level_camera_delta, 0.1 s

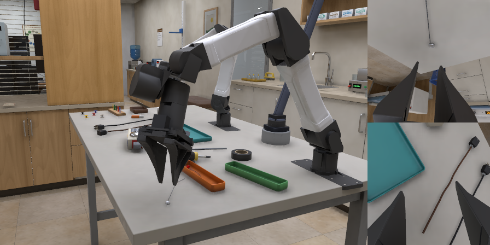R -84 186 1342, -40 73 -55, -87 -49 -2, 75. L -31 253 622, -17 88 -44, 92 -2 -40, 30. Camera 307, 0 21 98, 100 -1 0

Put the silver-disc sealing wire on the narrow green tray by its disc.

L497511497500497500500
